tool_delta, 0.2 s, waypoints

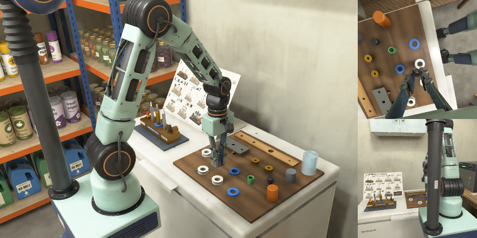R 93 686 982, 0 100 -1, -81 -1 -59, 18. Base. Camera 784, -3 46 89, 100 7 0

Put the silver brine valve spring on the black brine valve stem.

R449496493500499500482 B500500500
